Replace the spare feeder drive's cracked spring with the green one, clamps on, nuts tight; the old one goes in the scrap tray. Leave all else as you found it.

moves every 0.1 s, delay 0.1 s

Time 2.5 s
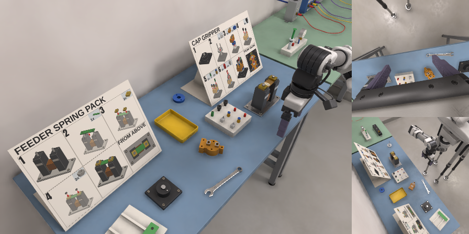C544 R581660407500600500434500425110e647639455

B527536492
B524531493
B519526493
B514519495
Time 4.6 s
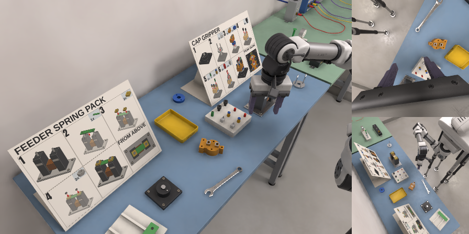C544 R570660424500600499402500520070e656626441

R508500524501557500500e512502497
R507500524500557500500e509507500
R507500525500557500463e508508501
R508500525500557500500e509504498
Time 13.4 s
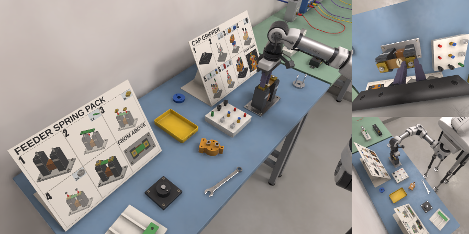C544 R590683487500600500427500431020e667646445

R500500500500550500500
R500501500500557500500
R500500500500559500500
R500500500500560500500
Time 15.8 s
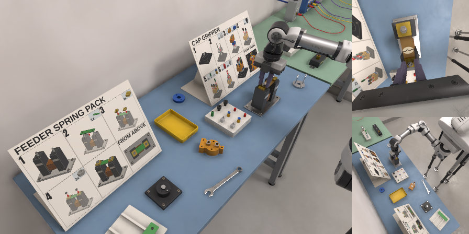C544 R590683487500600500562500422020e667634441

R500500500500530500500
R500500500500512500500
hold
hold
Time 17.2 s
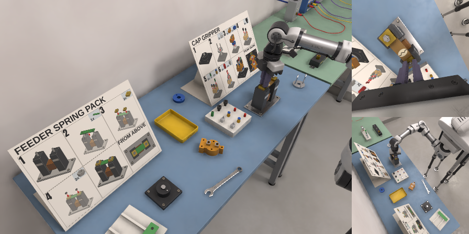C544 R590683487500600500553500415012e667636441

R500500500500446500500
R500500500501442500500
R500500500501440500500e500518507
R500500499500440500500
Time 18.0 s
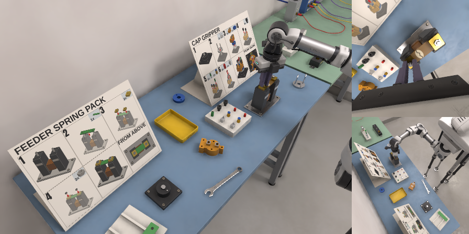C544 R590683487500600500581500559012e667644444

R501500499500440500500e500497499
R501500500500440500500
R501500500500440500500e499501501
R501500500500441500500e500497499
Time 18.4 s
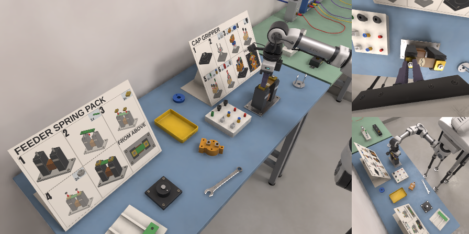C544 R590683487500600500521500598012e667644445

R501499500500441500500
R501499500500440500500e500500500
R501499500500440500500e500497499
R501499500501440500500
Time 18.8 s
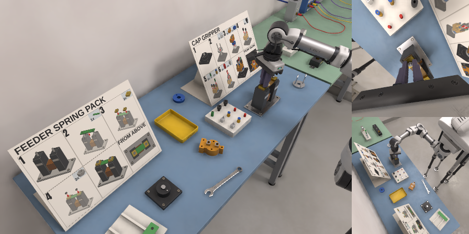C544 R590683487500600500442500582012e667644444

R501499500501440500500e500500500
R501499500501440500500e500496499
R501499500500441500500
R501499501500441499500e499505502
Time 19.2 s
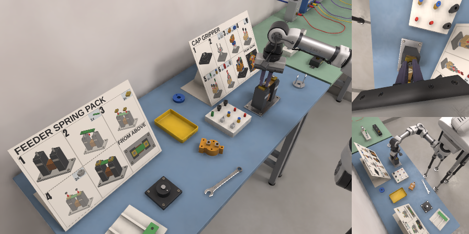C544 R590682487500600500401500512012e667644444

R501499500501440499500e500497499
R501499500501443500500
R500499500500447500500e501502500
R500499500500461500500
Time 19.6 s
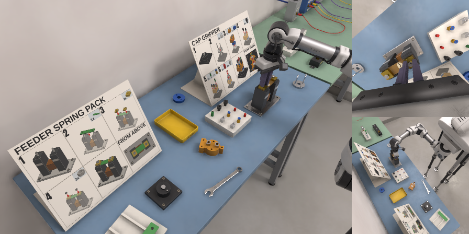C544 R590682487500600500427500432012e667645445

R500499500500480500500
hold
hold
R500499500500500500514
R500499500500500500508
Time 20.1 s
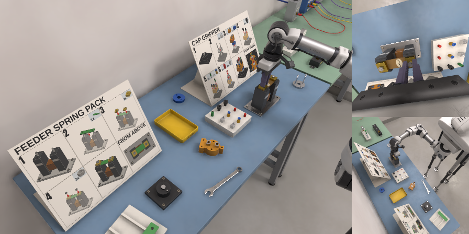C544 R590682487500600500434500425012e667646445

hold
hold
R500500500500503500500
R500501500500518500500
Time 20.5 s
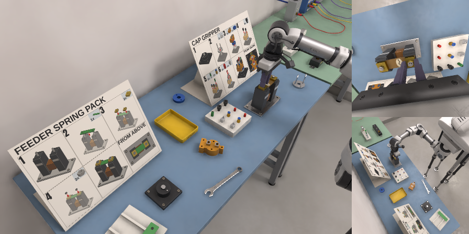C544 R590682487500600500431500427020e667645445

R500501500500536500500
R500500500500550500500
R500500500499556500500
R501500500499559500500
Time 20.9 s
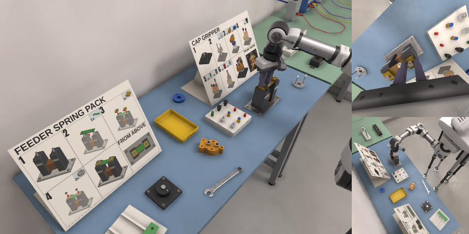C544 R590682487500600500402500478020e667642444

R500500500500560500500
R500500500500560500500
R499500500500560500500
R500500500500560500500e500493497
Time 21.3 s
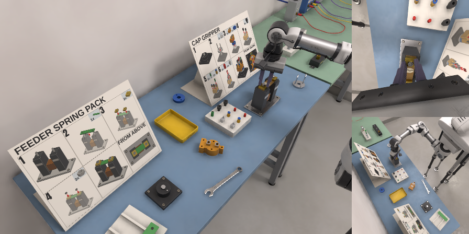C544 R590682487500600500418500558020e667636441

R500500500500560500500
R500500500500560500500e500496498
R500500500500560500500e500501500
R500500500500559500500
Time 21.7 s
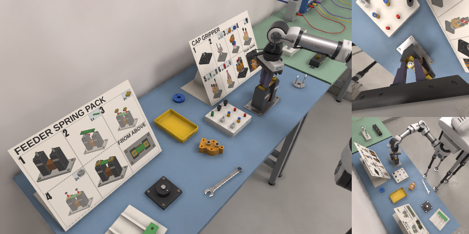C544 R590682487500600500498500600020e666634441

R500500500500559500500e501503501
R500499500500560500500
R500500500500560501500e501503501
R500500500500560500500e501502500
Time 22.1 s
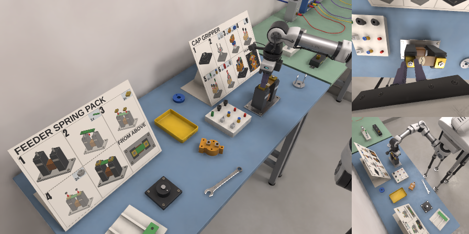C544 R590682487500600500565500576020e666634441

R500501500500560500500e500501500
R500500500500560500500e500501501
R500500500500560500500
R500500500499560500500e500502501
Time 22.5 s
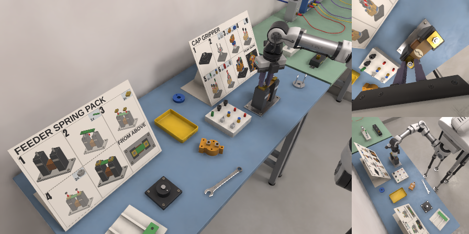C544 R590682487500600500600500493020e667634441

R500500500500560500500e500501500
R500500500500559500500e500504502
R500499500500559500500e501501500
R500500500499555500500
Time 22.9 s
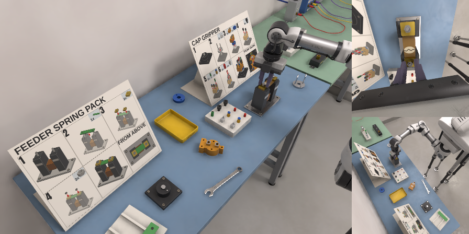C544 R590682487500600500562500422020e667635441

R500501500499548500500e499497499
R500500500500530500500
hold
hold
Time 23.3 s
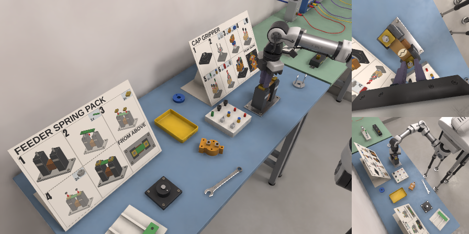C544 R590682487500600500531500405020e667634441

hold
R500500500500500500480
hold
hold
hold
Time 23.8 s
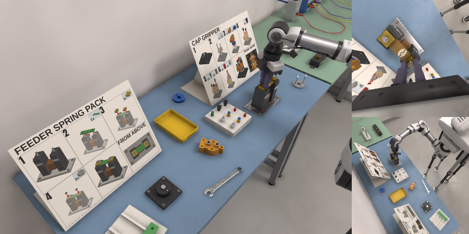C544 R590682487500600500531500405012e667634441

hold
hold
R500500500500490500500
R500500500500472500500
R500500500500456500500
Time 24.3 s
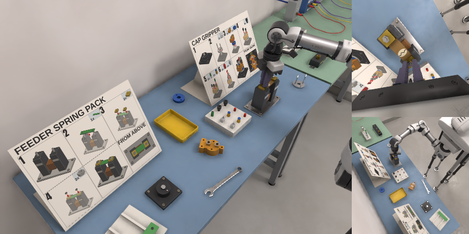C544 R590682487500600500540500408012e667635441

R500500500500446500500
R500500500500442500500e500518507
R500499500500440500500
R500499500500440500500
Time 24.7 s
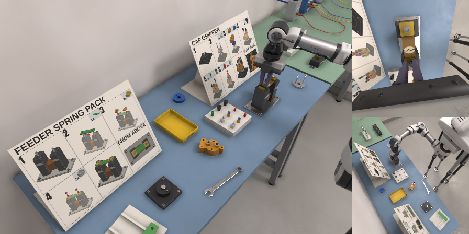C544 R590682487500600500595500470012e667642444

R500499500501440500500
R501499500501441500500e501501500
R501499500500441500500
R501499500500440500500e500502501
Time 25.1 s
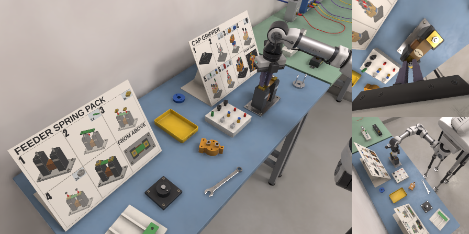C544 R590682487500600500591500540012e667644445

R501499500500440500500e500497499
R501499500500440500500
R501499500500441500500e499502501
R501499500500440500500e501496498
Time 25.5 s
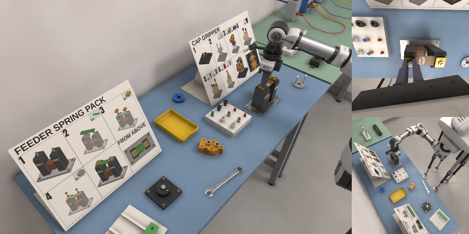C544 R590682487500600500531500595012e666645445

R501499500500440500500
R501499500500440500500e500502501
R501499500500441500500e502497498
R501499500501441500500
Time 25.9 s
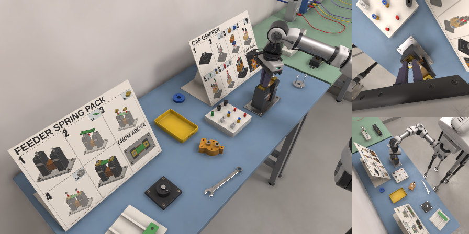C544 R590682487500600500442500582012e667644445

R501499500501440500500e499502501
R501499500500440500500e500497499
R501499500500440500500
R501499500500440500500e499502501
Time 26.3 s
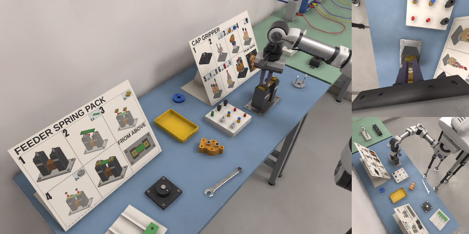C544 R590682487500600500403500523012e667644444

R501499500500440500500e500497499
R501499500501443500500
R501499500501448500500e500502501
R501499500500461499500
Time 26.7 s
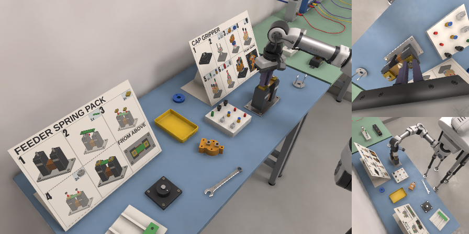C544 R590682487500600500421500438012e667645445

R500499500500480499500
hold
R500499500500499500500
hold
